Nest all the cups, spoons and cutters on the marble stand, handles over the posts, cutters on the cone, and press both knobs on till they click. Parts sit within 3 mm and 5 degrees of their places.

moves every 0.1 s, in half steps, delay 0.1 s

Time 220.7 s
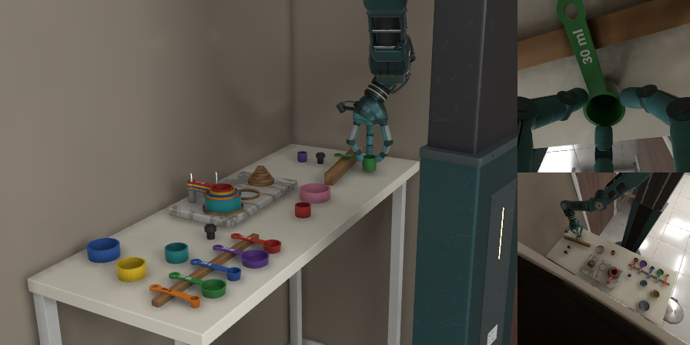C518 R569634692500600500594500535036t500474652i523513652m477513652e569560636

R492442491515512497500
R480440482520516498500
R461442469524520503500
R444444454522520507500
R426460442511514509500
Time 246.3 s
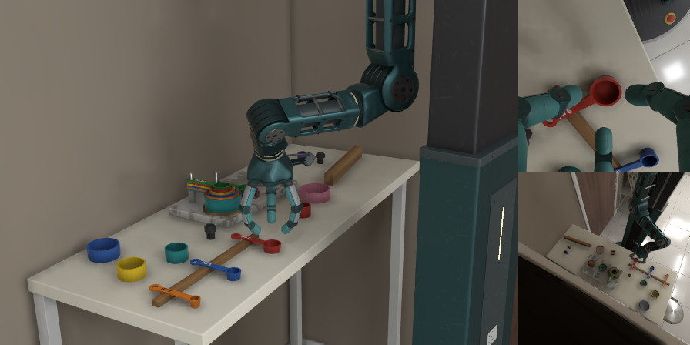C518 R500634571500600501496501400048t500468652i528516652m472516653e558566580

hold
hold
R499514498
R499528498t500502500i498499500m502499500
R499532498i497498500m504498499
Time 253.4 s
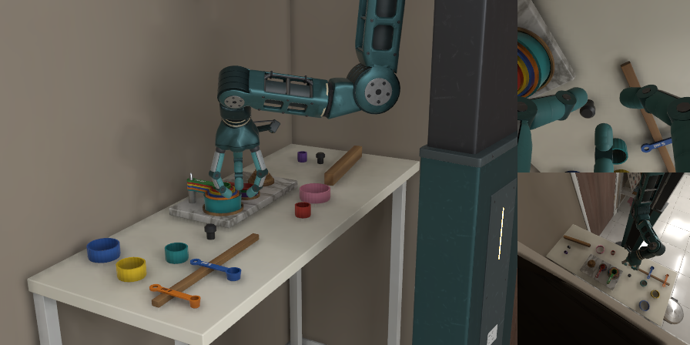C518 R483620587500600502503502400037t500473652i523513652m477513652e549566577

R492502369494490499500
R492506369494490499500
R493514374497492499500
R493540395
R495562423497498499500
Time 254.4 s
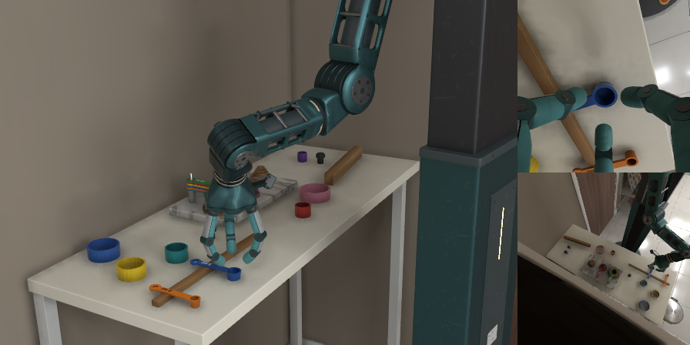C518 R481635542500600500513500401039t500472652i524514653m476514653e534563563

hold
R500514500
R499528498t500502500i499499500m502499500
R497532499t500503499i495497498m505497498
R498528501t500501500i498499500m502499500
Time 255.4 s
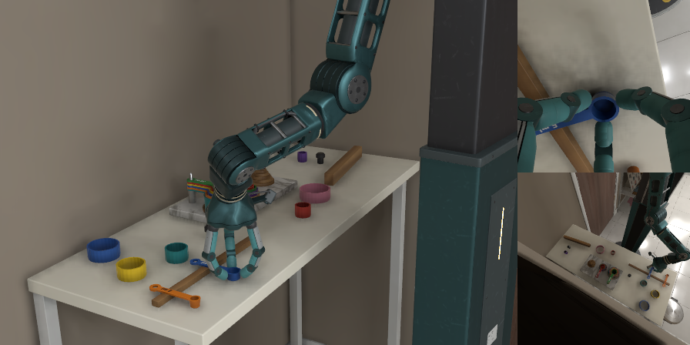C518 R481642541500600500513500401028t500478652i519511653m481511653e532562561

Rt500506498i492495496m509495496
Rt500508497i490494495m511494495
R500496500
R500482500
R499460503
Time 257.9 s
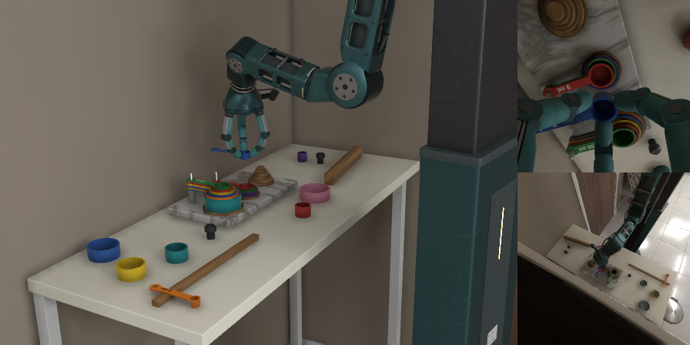C518 R486613640500600499512499401025t500478652i518510651m482510652e543565585

hold
R500500500
hold
R498510501e500510500
R500528500e500528500
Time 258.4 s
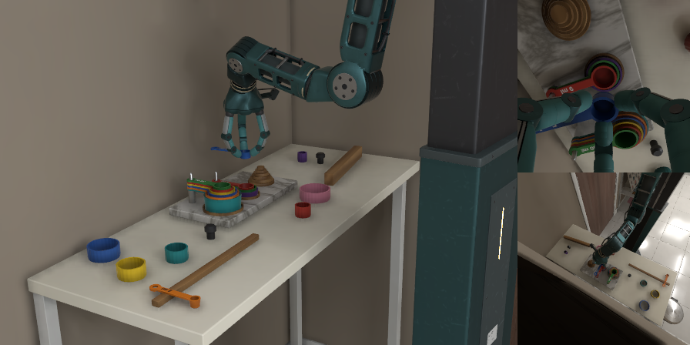C518 R486614640500600500512500401025t500478652i518510651m482510652e543565585

R500542500e500540500
R500546500e500544500
R500542500e500542500
R500534500e500540500
R500518500t500507497i492495497e500524500
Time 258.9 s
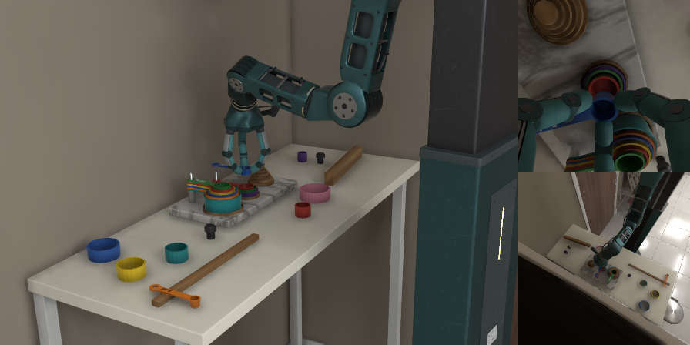C518 R486625640500600500512500401025t500478652i518510651m482510652e543575585

R500504500
hold
hold
hold
R499512498
R499524498
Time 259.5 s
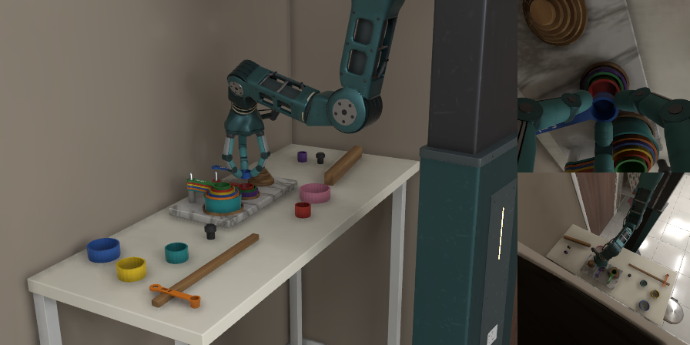C518 R486626640500600500512500401025t500479652i518510652m482510652e543578585

R501530497
R502526499
R500516500
hold
hold
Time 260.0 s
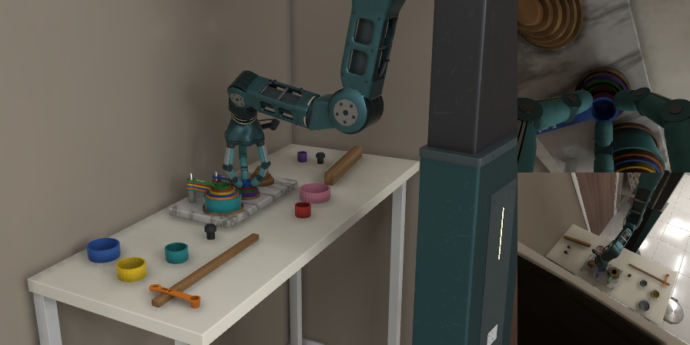C518 R486632639500600500512500401025t500479652i518510652m482510652e543578585

hold
hold
Rt500504499i496498498m505497498
Rt500500499i499500500m501500500
Rt500499500i501500500m499500500
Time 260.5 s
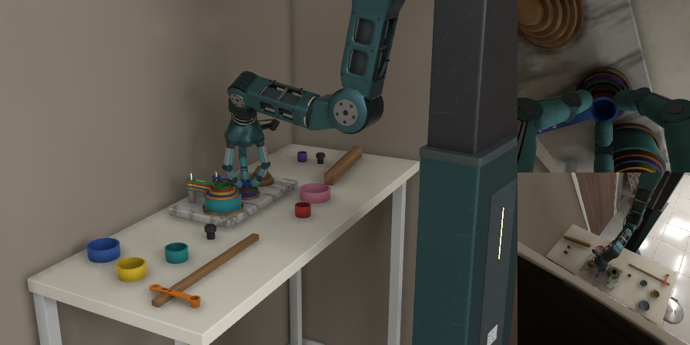C518 R486632640500600500512500401026t500478652i518510652m482510652e543578585

Rt500498500i501501500m499501500
Rt500498500i502501500m498501500
Rt500497500i502501500m498501500
Ri504502500m496502500
Rt500498500
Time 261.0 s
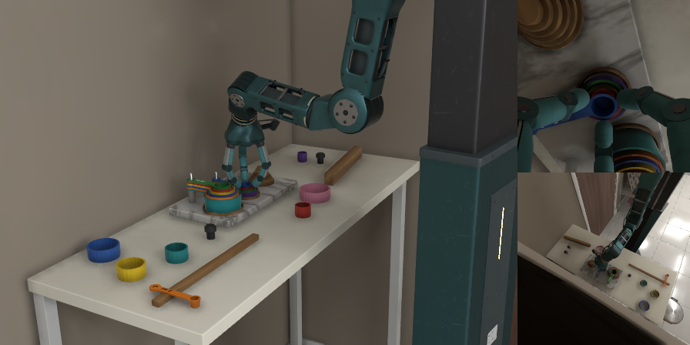C518 R486632640500600500512500401032t500475652i520512652m479512652e543578585

hold
Ri502501500m498501500
R499490498t500499501
R499472498
R497452482t500504500i496498500m504498500
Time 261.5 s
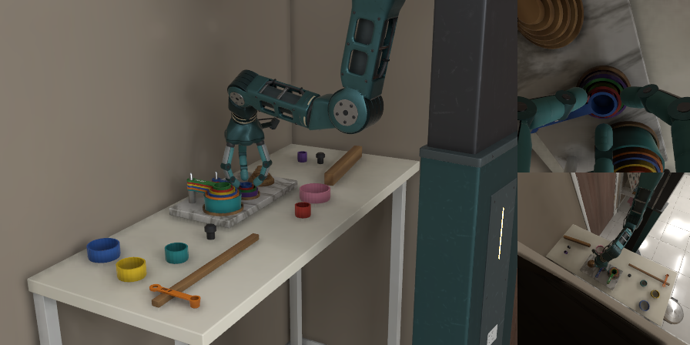C518 R486631639500600500512500401039t500473652i524514652m476514652e543578585

R492440454t500503499i496498499m505497499
R486452420t500502500i499499500m502499500
R481476392t500501500i499500500m501499500
R479496376t500504499i495497498m505497498
R477502370t500501500i499500500m501499500
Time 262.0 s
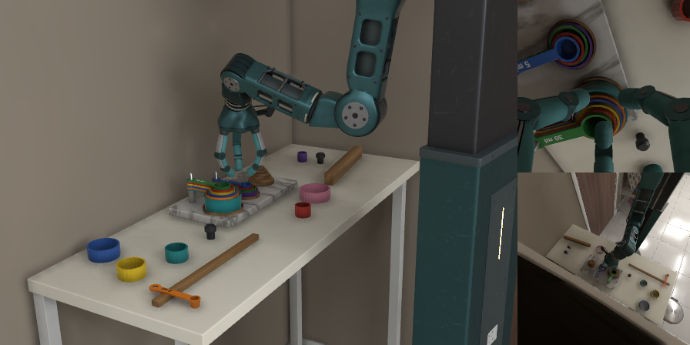C518 R483620620500600501512501401031t500476652i521512652m480512652e545578581

R477502370t500503499i496498499m504497498
R477502372t500499501i501501501m498501501
R476502371
R477502370i502501501
R477500370498500501500
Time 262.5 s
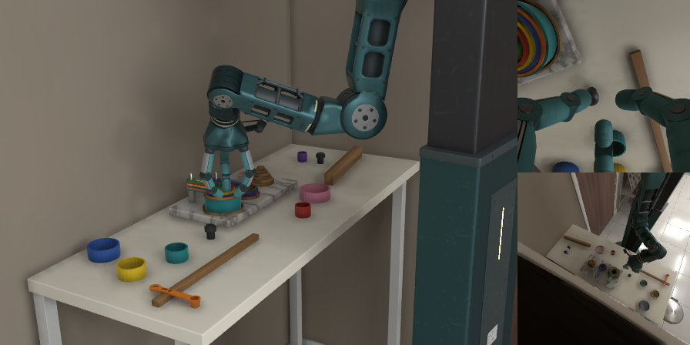C518 R477620586500600501512501401028t500477652i519511652m481511652e544578577

R477500370497500507500
R479502371494498512500
R479502371490494517500
R479500371488496518500
R479500371486498515500
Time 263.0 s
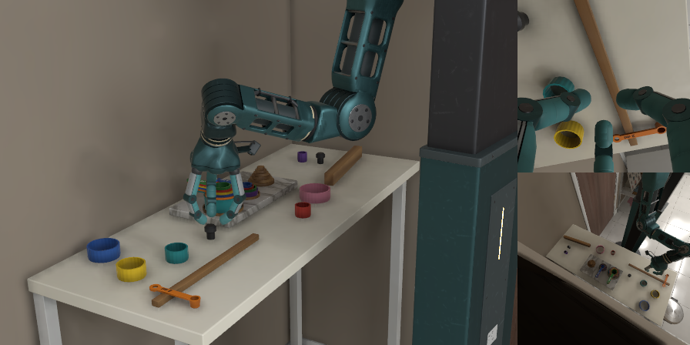C518 R471620551489599498515499401029t500477653i520511652m480511652e536576568

R478506374485504510500
R476516375487508502500
R480524397493512493500
R487530436503516483500
R492534467511518478500
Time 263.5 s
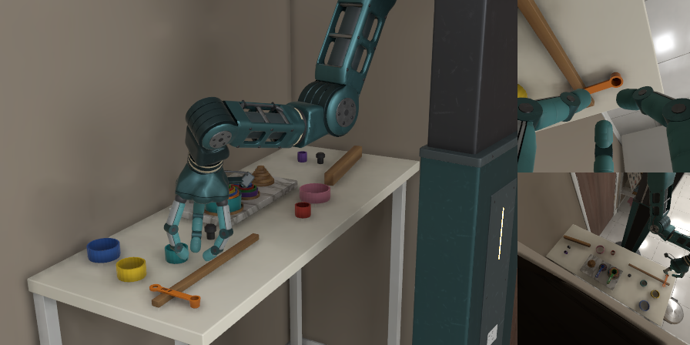C518 R466624521487599491508492401029t500477653i520511652m480511652e526570553

R492534479514518478500
R497534485510514483500
R499540491
R501532497
hold
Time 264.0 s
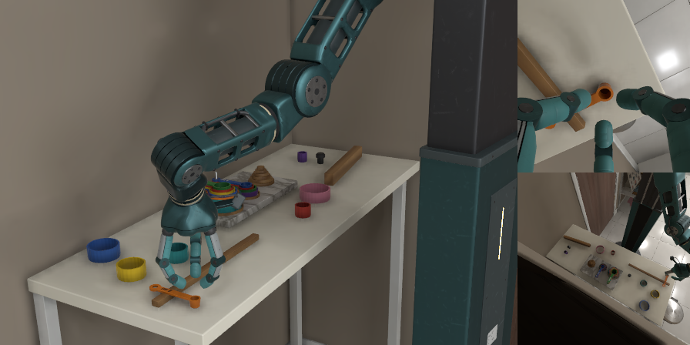C518 R465634516501600500496500400029t500477653i520511652m480511652e512558541

hold
hold
R500514500
R499528498t500502500i499499500m501499500
R499532498t500503499i497498499m503498499
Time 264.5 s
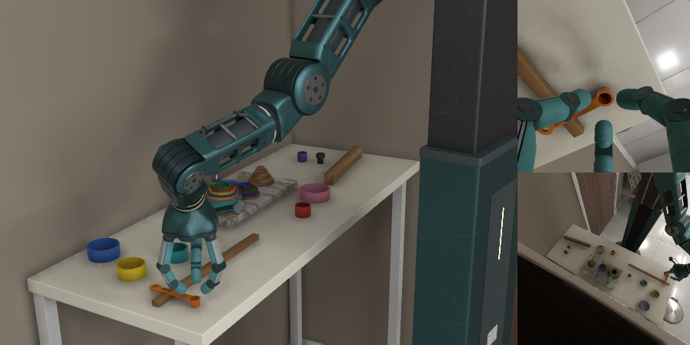C518 R465637516500600500496500400029t500477653i520511652m480511652e511557540

R499530498t500502500i499499500m501499500
R500520500t500505500i497498500m503498500
Ri497498501m503498501
Rt500505500
Rt500501500
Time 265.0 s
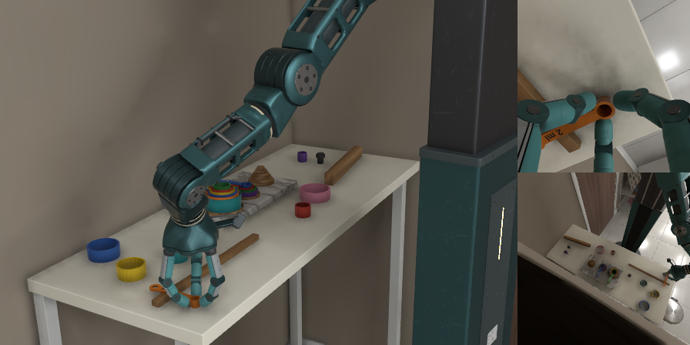C518 R465642516500600500496500400020t500483652i516509653m484509653e507552537

Rt500503499i496498498m504498498
Rt500506497i492495495m508495495
Rt500508496i490494494m511494494
R498496501
R498480501m509495495
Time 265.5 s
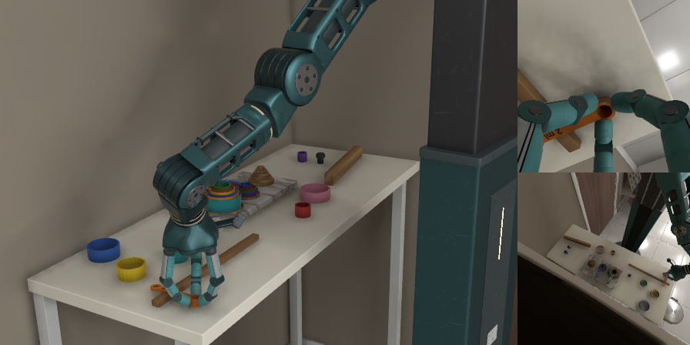C518 R465642516500600500496500400016t500485652i514508651m486508652e507552537

R501464502
R503452505498498504500
R504446509493494507500
R504444517491490511500
R507448527488486518500
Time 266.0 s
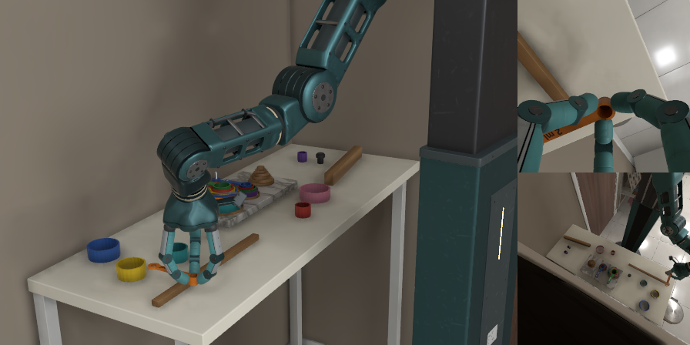C518 R465630517496600497499496400016t500485652i514508651m486508652e515561543

R509450538487482524500
R512454552490480524500
R517458581498486518500
R520468606506492513500
R522484619511500502500
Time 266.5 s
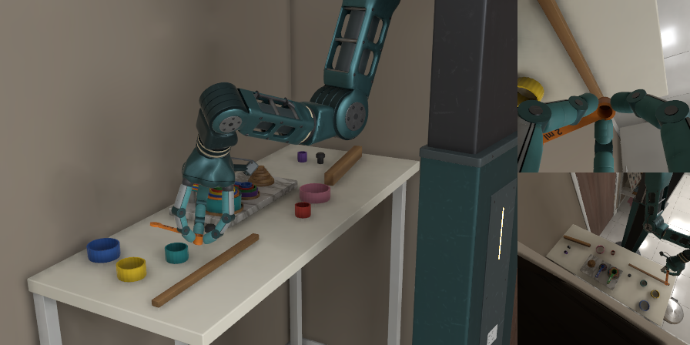C518 R467618532480597488514491401016t500485652i514508651m486508652e531574559

R521496624514506495500
R520502623512508489500
R520502623510512486500
R521500624509516484500
R521500624506518481500
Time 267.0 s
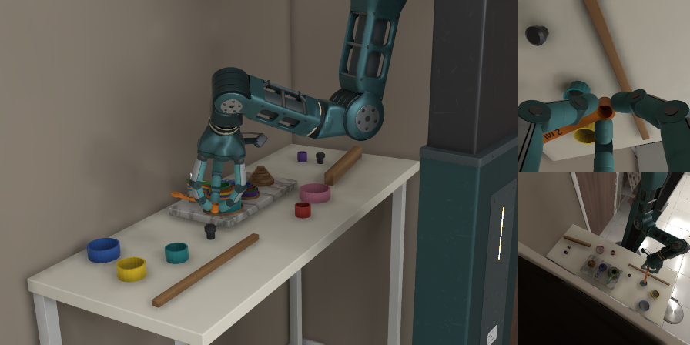C518 R473616565486599498507499400016t500485652i514508651m486508652e541577572

R519502626502518479500
R518500624502514482500
R519500626500508490500
R522500626
R524500625
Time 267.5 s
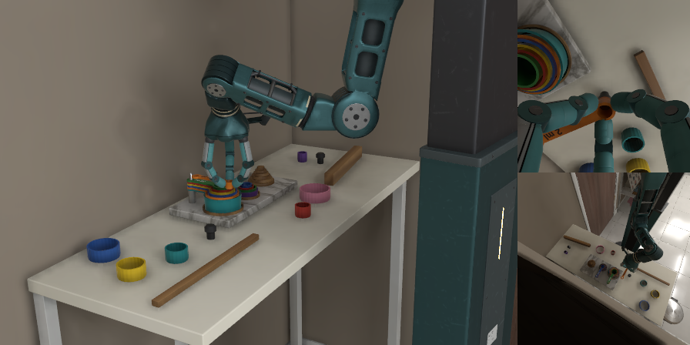C518 R479617598500600499495499400016t500485652i514508651m486508652e541578578

R522500623
R522500626
R518506621
R515522606
R514538583
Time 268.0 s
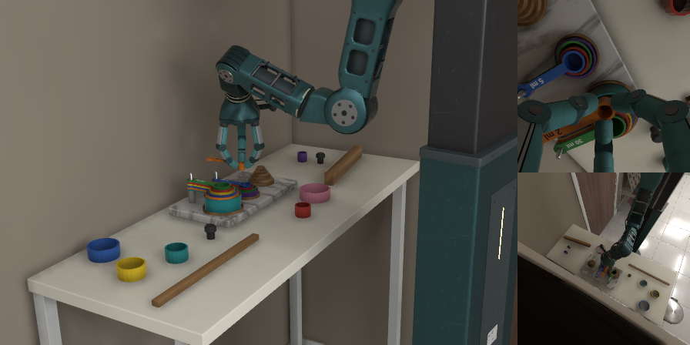C518 R485617631500600499495499400016t500485652i514508651m486508652e541577584

R509544548
R504540519
R501522504
hold
R499502498503500501500
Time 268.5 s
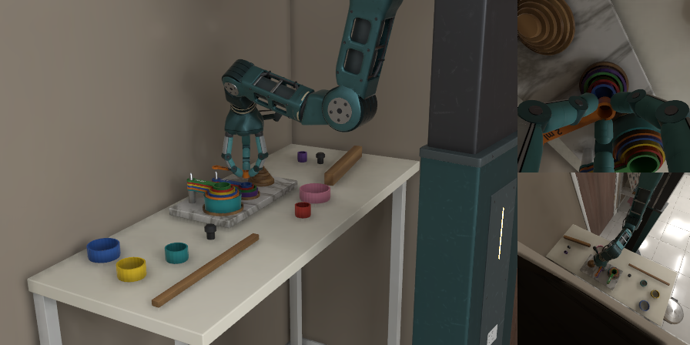C518 R487626640500600499495499400016t500485652i514508651m486508652e540577587

hold
R500500500
R500502500
R498510501501498502500
R498518501503496501500
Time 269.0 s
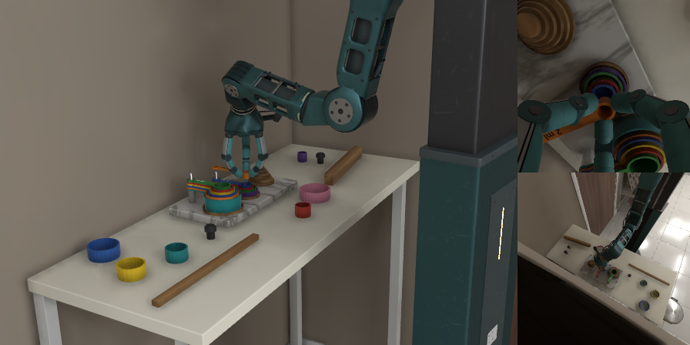C518 R486627640500600501495501400016t500485652i514508651m486508652e541577586

R500524500
R500522500501500502500
hold
R500502500
hold
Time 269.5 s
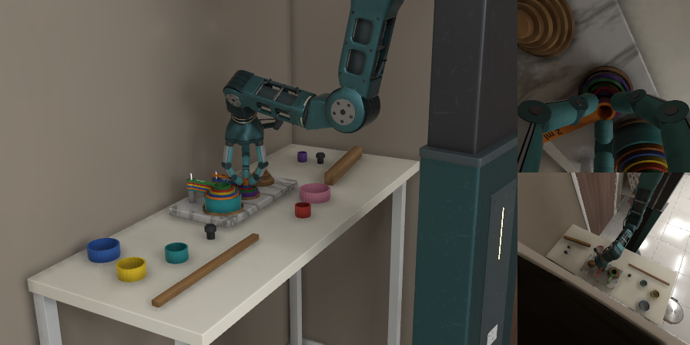C518 R486631640499600502497502400016t500485652i514508651m486508652e542577586

hold
Rt500505498i495497498m505496498
Rt500501499i499499499m501499499
Rt500499500i501500500m499500500
Rt500498500i501501500m499501500
Rt500498500i501501500m499501500
Rt500498500i502501500m498501500
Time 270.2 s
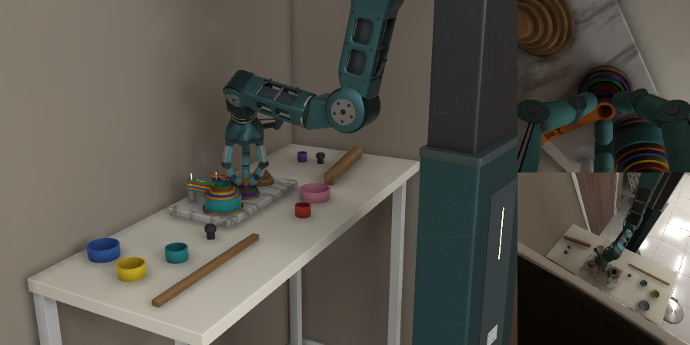C518 R486631640499600502497502400019t500483652i516509652m484509652e542577585

Rt500497500i503502500m497502500
Rt500496500
Rt500496500
hold
R500496500
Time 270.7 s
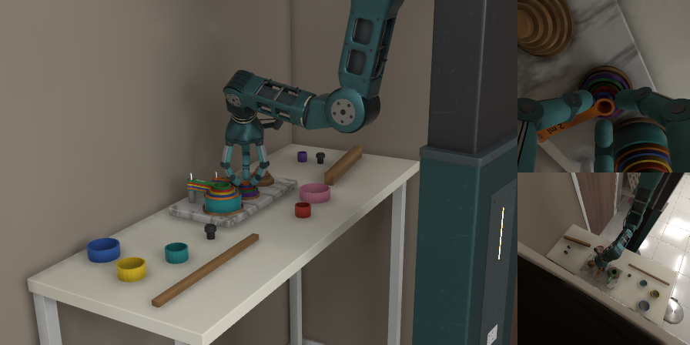C518 R486631640499600502497502400027t500478652i519511652m481511652e542577585

R500480500m499500500
R510462500i501501500
R534448503
R566450508499500498500t500495501i505503501m496502501
R596472511t500489501i509505501m491505501
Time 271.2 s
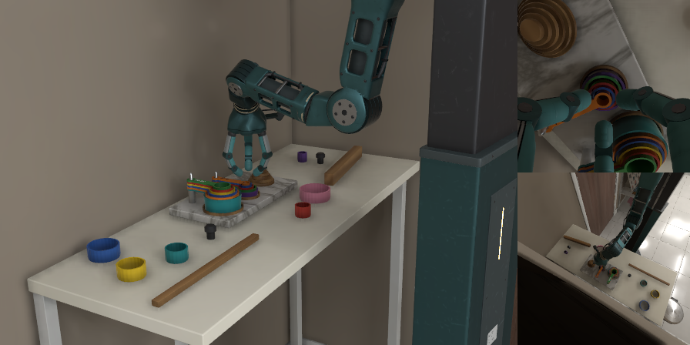C518 R489624640499600502497502400029t500477652i520511652m480511652e543578585

R616492512499498498500t500485500i513507500m487508500
R622502515499498498500t500483500i515509500m485509500
R617512514t500483500i516509500m484509500
R595536510499500498500
R566556508
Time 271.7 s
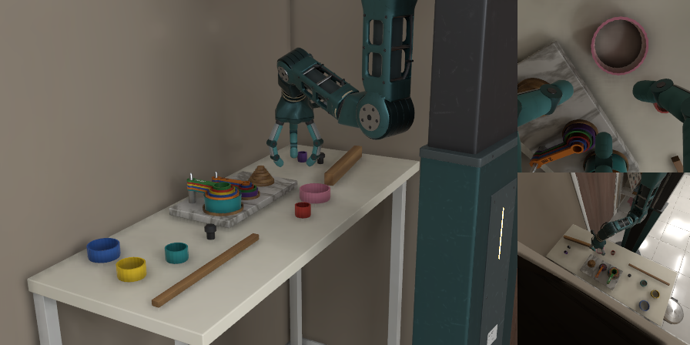C518 R519621644499600500498500400070t500456653i537521653m463521653e557579574

R535556505
R513542501
R502522499
hold
hold
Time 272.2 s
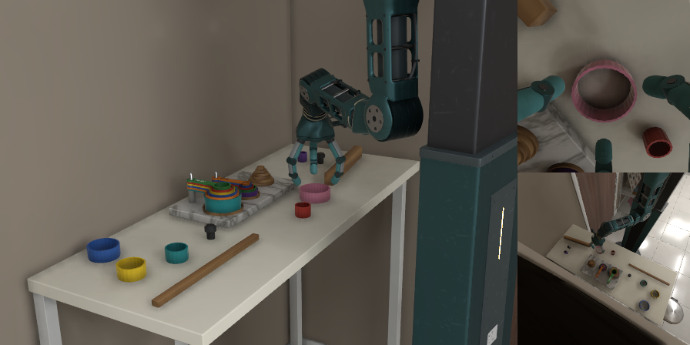C518 R528632644500600500498500400083t500450653i543525653m457525653e559578569

hold
R500512500
R500526500i499500500m501500500
R500534500t500504499i495497499m505497499
R500530500t500502500i498499500m502499500
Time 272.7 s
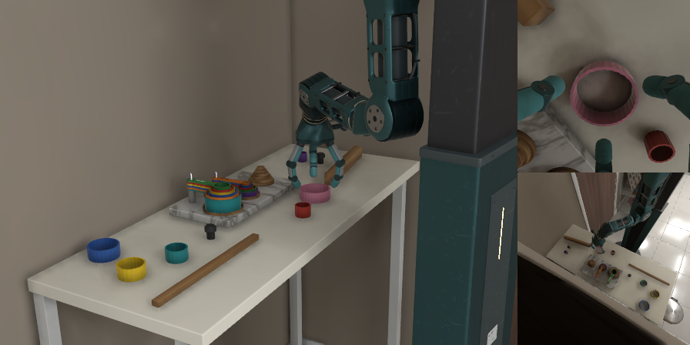C518 R528635644500600500498500400083t500450653i543525653m457525653e559578569

R500518500t500505500i496498500m504497500
Rt500505500i496498500m504498500
Rt500505500m504497500
Rt500501500i499499500m502499500
Rt500504499i494497499m506497499
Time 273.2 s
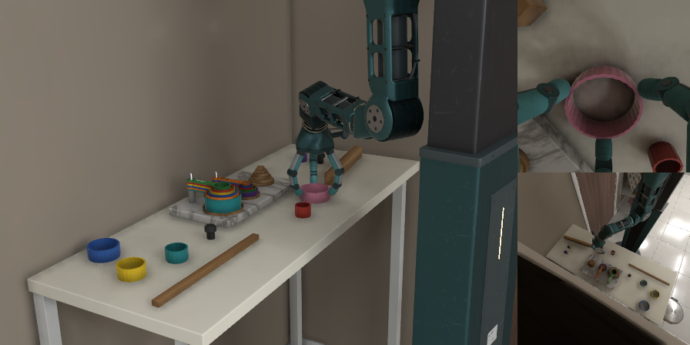C518 R528639644500600500498500400071t500456652i538522652m462522653e559578569

Rt500507499i490494498m510494498
Rt500509498i488493497m512493497
R500498500
R500484500i489494498
R500464500
R497438502
R489416505
R474400515
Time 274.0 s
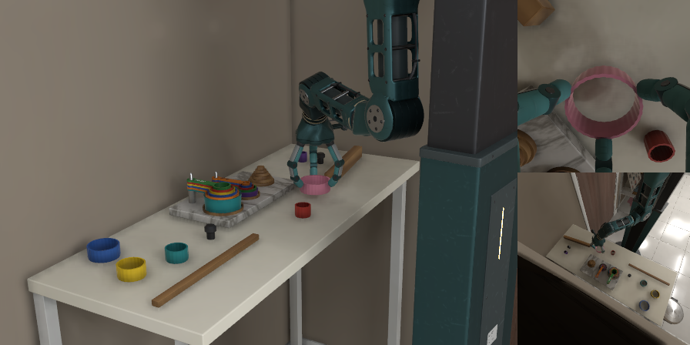C518 R528632644500600500498500400069t500457652i538522652m463521652e559578569

R460396523
R444402534
R431414541
R423420546
R420424546
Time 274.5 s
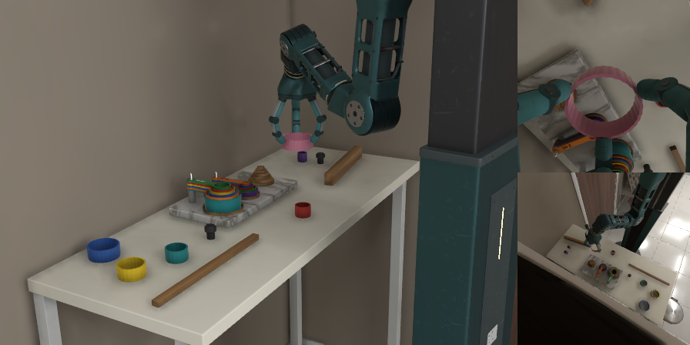C518 R516606651500600501498501400069t500457652i538522652m463521652e549578585

R425430543
R436440537
R452454529
R467468518
R484484509
